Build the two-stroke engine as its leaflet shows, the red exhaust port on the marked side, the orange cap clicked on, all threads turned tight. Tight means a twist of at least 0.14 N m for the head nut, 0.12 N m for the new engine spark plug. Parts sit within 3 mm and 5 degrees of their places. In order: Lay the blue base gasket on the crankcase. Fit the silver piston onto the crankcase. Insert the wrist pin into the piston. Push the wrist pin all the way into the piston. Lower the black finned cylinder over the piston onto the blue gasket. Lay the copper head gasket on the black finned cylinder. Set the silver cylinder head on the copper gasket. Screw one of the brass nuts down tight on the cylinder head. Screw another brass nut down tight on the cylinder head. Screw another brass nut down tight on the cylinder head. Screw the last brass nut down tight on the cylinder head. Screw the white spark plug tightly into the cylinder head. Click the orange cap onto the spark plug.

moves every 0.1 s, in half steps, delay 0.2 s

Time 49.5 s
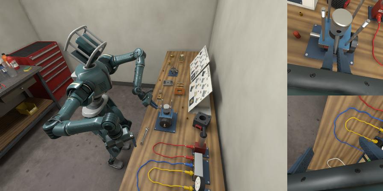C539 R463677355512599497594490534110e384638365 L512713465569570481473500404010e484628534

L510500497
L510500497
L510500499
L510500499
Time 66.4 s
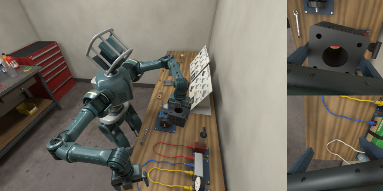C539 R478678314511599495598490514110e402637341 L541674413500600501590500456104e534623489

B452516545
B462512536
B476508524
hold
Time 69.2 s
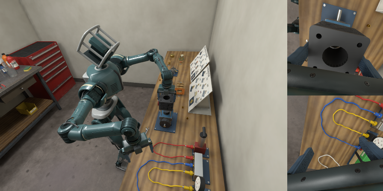C539 R485677346512599497594490532110e405637357 L530692460500600500596500473104e512632534

L498508501e501504498
Le501504498
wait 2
L500500500
L498494501
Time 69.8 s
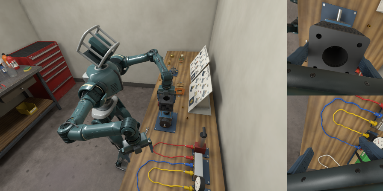C539 R484677346512599497594490532110e405637357 L530693460500600500596500473104e512632534

L498488501
L498486501
L500492500
L500504500
L500508500
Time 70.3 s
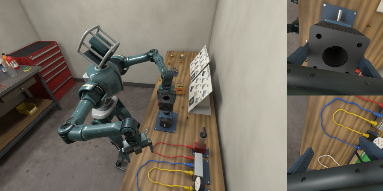C539 R484677346512599497594490532110e405637357 L529692461500600500596500473104e512632534

L500506500
hold
L500508500
hold
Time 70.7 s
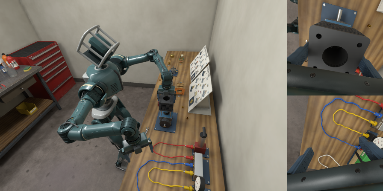C539 R484677346512599497594490532110e405637357 L529693460500600500596500473104e512633534

hold
L500500500
L500494500
L500488500
L499486498
L498492499
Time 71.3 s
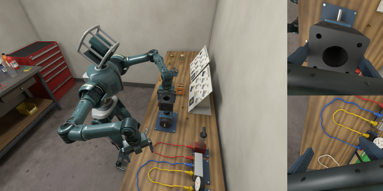C539 R485677346512599497594490532110e405638357 L530693460500600500596500473104e512633534

L498504499
L500508500
L500506500
hold
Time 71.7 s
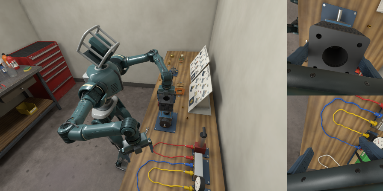C539 R485677346512599497594490532110e405637357 L530694460500600500596500473104e512633533

hold
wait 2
L498500501e499496498
L498508501e499498498
L499520502e501504498
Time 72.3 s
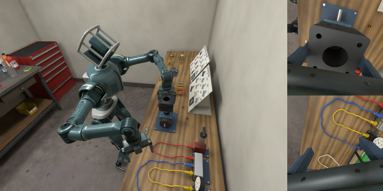C539 R485677346512599497594490532110e405637357 L530695460500600500596500473104e512633534

L501528502
L501538502
L501542502
L499538502
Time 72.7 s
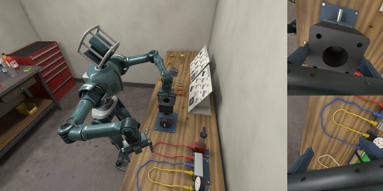C539 R484677346512599497594490532110e405637357 L530701461500600500596500473104e513636533

L498528501
L500518500
L500508500
hold
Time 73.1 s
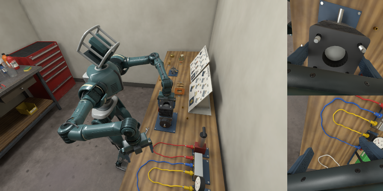C539 R485677346512599497594490532110e405637357 L530709461500600500596500473104e513640533

hold
L498500501502500499510
hold
hold
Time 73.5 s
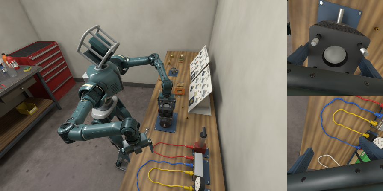C539 R484677346512599497594490532110e405637357 L530711461500600500596500473105e513641533

hold
hold
hold
L500488500
L500470500
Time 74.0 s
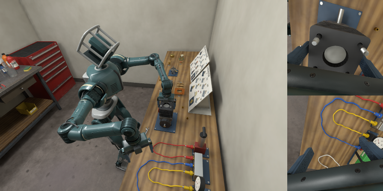C539 R484677346512599497594490532110e405637357 L530710461500600501596500473110e513641533

L500446500e495468506
L501426504498498501500e494456508
L508418514498492501500
L518422532500484500500
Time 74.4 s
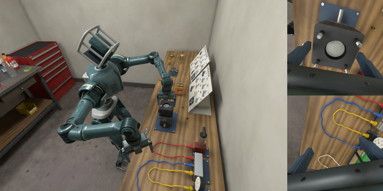C539 R484677346512599497594490532110e405637357 L530700461500600500596500474110e512635534

L530446562500472500500
L542470588500458500500
L550498608501450502500e496494587
L554520615501446502500e494506587
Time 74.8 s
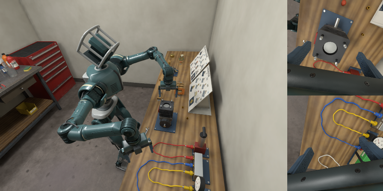C539 R484677346512599497594490532110e405638357 L536687474501600500600499494110e512630545

L557534617500444500500e492516586
L557544619500444500500e488522581
L554550615500446500500e485522571
L554554615500446500500
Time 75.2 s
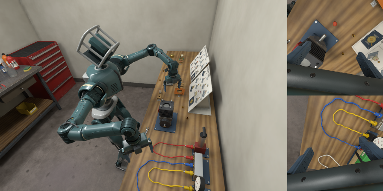C539 R484677346512599497594490532110e405638357 L548694499500600500593500536110e510632564

L553556612500446500500
L556560613502446499500
L553564612502448499500e489530534
L552566608500450500500e491528526
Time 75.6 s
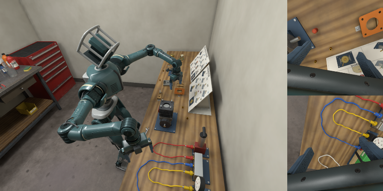C539 R484677346512599497594490532110e405638357 L558704521500600499575500566110e507637574

L548570601500452500500e498536513
L546574595500456500500e499538504
L537570579500464500500
L529562558501472498500
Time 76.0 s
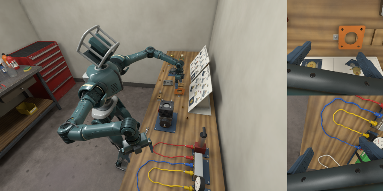C539 R484677346512599497594490532110e405638357 L569720544500600500545500589110e506644580

L518546534501484498500
L509528516500492500500
L504512505
hold
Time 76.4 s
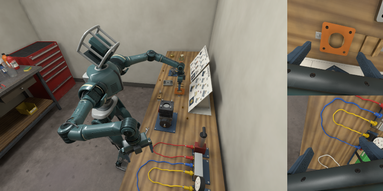C539 R484677346512599497594490532110e405638357 L575732555500600500528500596110e507653578

hold
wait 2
L500508500502500499500
L498520501502498499500
L498538501
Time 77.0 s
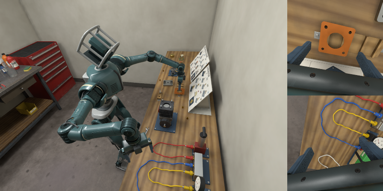C539 R484677346512599497594490532110e405638357 L575732556500600500528500596110e507653577

L499550502
L500552500
L500544500
L500532500
